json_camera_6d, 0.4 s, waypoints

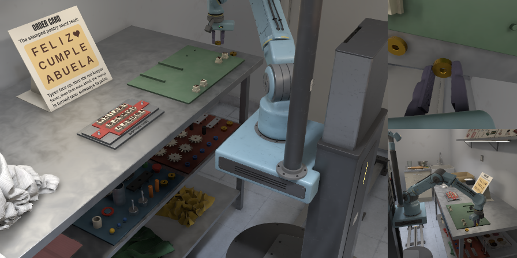R 89 -373 2114, 0 84 54, -99 -6 11, 25. Base. Camera 1739, -1 -84 -55
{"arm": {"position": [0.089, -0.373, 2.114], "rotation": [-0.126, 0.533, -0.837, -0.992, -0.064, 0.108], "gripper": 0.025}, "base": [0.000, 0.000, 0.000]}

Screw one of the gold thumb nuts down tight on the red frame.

{"arm": {"position": [0.057, -0.363, 2.051], "rotation": [0.346, 0.505, -0.791, -0.938, 0.186, -0.291], "gripper": 0.016}, "base": [0.000, 0.000, 0.000]}
